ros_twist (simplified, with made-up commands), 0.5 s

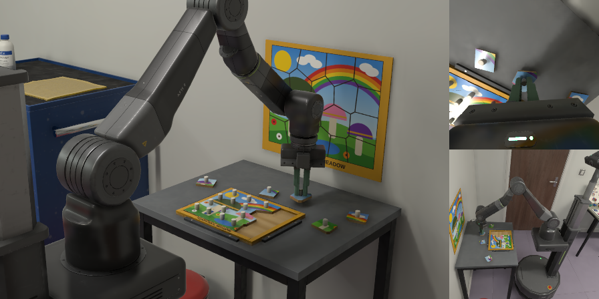R 647 -59 836, 0 0 -100, 60 -80 0, 10. Base. Camera -597 -908 1454, 70 63 -32, 67 -74 1

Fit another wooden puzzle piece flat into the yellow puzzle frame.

twist: {linear: {x: -0.151, y: 0.016, z: 0.054}, angular: {x: 0.00, y: -0.01, z: -0.02}}
gripper: {position: 0.000}
cmd_vel: {linear: {x: 0.000, y: 0.000}, angular: {z: 0.000}}
